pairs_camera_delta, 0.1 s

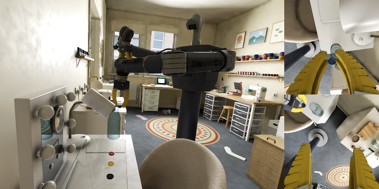R -128 -201 1121, -7 98 16, -67 -17 72, 110. L -132 69 902, -9 99 7, -99 -8 -14, 23. Camera 446, 7 -98 -16

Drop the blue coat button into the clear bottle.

R: position x=+0 y=+0 z=+0 rotation rx=-0.1 ry=+0.0 rz=+0.0 | L: position x=-25 y=-2 z=+22 rotation rx=-0.1 ry=+0.1 rz=-0.7 grip=-3
